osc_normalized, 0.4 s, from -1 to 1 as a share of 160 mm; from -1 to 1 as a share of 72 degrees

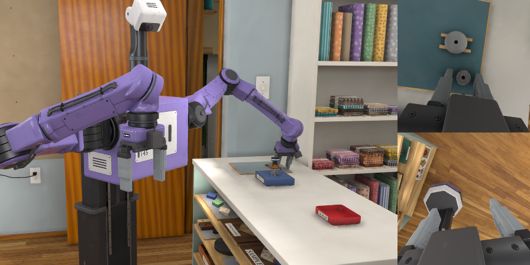R 415 -355 232, 0 0 -100, 0 -100 0, 94. L 225 720 29, -33 31 -89, 69 73 0, 40. Base. Camera 1087 -1041 506, -59 79 -17, 80 61 1

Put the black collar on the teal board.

[0.000, 0.000, 0.000, 0.000, 0.000, 0.000, -1.00, 0.053, -0.113, 0.413, -0.184, -0.113, -0.181, 0.14, 0.000, 0.000, 0.000]
